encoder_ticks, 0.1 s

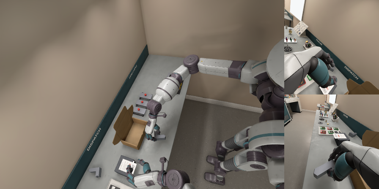R joints 84 23 -95 90 93 -46 7, 601 153 115, -33 8 -94, 47 88 -9, 25, tips 21 37 153, 34 82 154, 8 83 154. L joints 48 94 -50 132 22 -50 149, 607 436 367, 71 -44 -55, -53 -85 0, 36, tips 22 -30 153, 34 -86 154, 9 -86 154. Torso joints 564. Base. Camera 370 550 1204, 35 -54 -77, -92 -35 -17
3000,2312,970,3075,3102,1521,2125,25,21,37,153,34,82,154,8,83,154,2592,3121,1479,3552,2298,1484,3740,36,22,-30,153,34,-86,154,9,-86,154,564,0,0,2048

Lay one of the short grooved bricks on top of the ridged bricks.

3003,2379,978,3103,3123,1508,2105,11,27,67,141,31,67,149,8,66,147,2590,3121,1477,3552,2297,1482,3740,36,22,-30,153,34,-86,154,9,-86,155,565,0,0,2048
